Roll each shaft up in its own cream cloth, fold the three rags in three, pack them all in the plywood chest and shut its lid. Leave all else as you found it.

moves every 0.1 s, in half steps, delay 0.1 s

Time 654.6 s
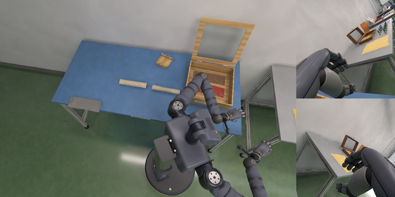C562 R676822319545581537571442541039t515520624i521573625m504574625r488574622l472576609e629785211 L655822368558581507422558476039t515480625i521426625m504427625r487426622l473424609e591786438

B481502431
B482502435
B483501441
B485501447
R500500503 L500500503 B487501452
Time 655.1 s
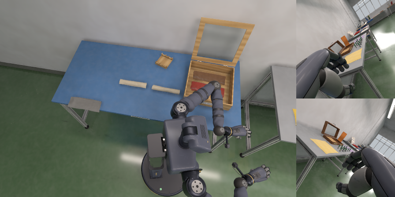C562 R663822284552581526578442523039t515520624i521573625m504574625r488574622l472576609e591785191 L654822337558581493418558496039t515480625i521426625m504427625r487426622l473424609e609786419

B489501458
L500500503 B491501465
L500500503 B493501473
R500500503 Le501490498 B495501481
B497501489
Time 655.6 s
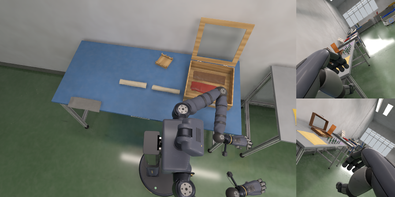C562 R654822268555581519580442513039t515520624i521573625m504574625r488574622l472576609e572785184 L651822322557581487418558505039t515480625i521426625m504427625r487426622l473424609e616785409

R502500504 L500500503
B495501498
B489501499
B482501501
L493496499 B475501504
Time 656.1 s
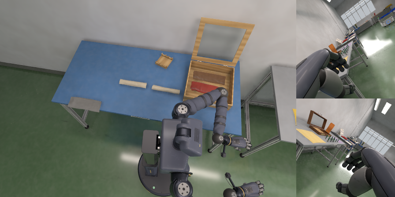C562 R649822267555581518581442512039t515520624i521573625m504574625r488574622l472576609e565785184 L647822320556582485418557507039t515480625i521426625m504427625r487426622l473424609e613785408

B468500506
B462500508
B456500507
B451500506
B446499506
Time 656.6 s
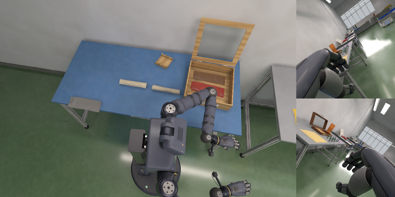C562 R630822268555581518581442512039t515520624i521573625m504574625r488574622l472576609e548785185 L628822322556581485418557507039t515480625i521426625m504427625r487426622l473424609e597785409

B442499506
B438499505
B434499504
B432499503
B430499502
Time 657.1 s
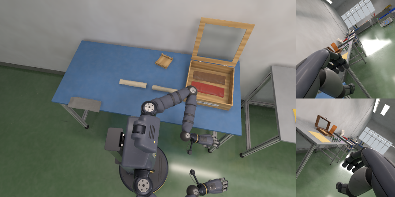C562 R593822272555581519581442513039t515520624i521573625m504574625r488574622l472576609e509785188 L590822326556581486418558506039t515480625i521426625m504427625r487426622l473424609e556785413

B429499502
B428499501
R500500500 B428499500
B428499499
B430499499
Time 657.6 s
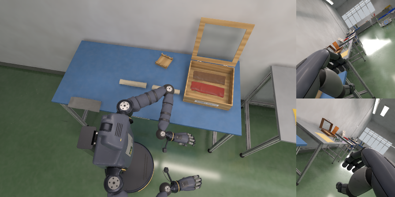C562 R553822276555581519581442513039t515520624i521573625m504574625r488574622l472576609e471785192 L551822329556581486418558506039t515480625i521426625m504427625r487426622l473424609e516785417

B432499499
B435499498
B438499498
B442499498
B446500498
